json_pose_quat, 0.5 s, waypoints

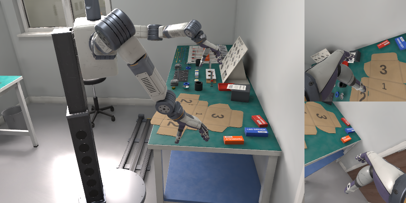R 358 -509 144, 0 0 -100, 100 0 0, 96, tips 15 -12 123, 21 106 124, 4 106 125, -13 107 122, -28 104 102. L 640 -88 305, 0 0 -100, -100 0 0, 96, tips 15 12 123, 21 -106 124, 4 -106 125, -13 -107 122, -28 -104 102. Base. Camera 24 -1350 764, 19 88 -44, 97 -24 -6
{"right": {"position": [0.358, -0.509, 0.144], "rotation": [0.000, 0.707, 0.707, 0.001], "gripper": 0.096, "thumb": [0.015, -0.012, 0.123], "index": [0.021, 0.106, 0.124], "middle": [0.004, 0.106, 0.125], "ring": [-0.013, 0.107, 0.122], "little": [-0.028, 0.104, 0.102]}, "left": {"position": [0.640, -0.088, 0.305], "rotation": [0.000, 0.707, -0.707, -0.001], "gripper": 0.096, "thumb": [0.015, 0.012, 0.123], "index": [0.021, -0.106, 0.124], "middle": [0.004, -0.106, 0.125], "ring": [-0.013, -0.107, 0.122], "little": [-0.028, -0.104, 0.102]}, "base": [0.000, 0.000, 0.000]}

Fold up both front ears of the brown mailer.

{"right": {"position": [0.358, -0.510, 0.143], "rotation": [0.000, 0.707, 0.707, 0.000]}, "left": {"position": [0.641, -0.089, 0.305], "rotation": [0.000, 0.707, -0.707, 0.000]}, "base": [0.048, 0.112, -0.275]}
